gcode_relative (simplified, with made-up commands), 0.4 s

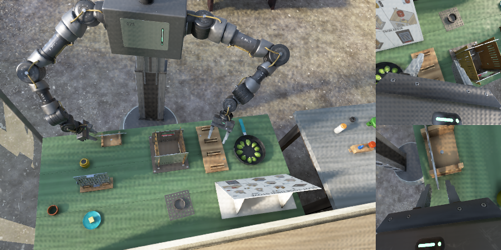R 398 -291 31, -9 49 -87, 98 19 0, 35. L 477 392 257, 54 -18 -82, -32 -95 0, 70. Base. Camera 1062 110 1460, -48 9 -87, -1 99 11

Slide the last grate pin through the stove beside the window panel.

T1 G91 G1 X0.0 Y0.0 Z0.0 A0.0 B0.0 C0.0 S0.0
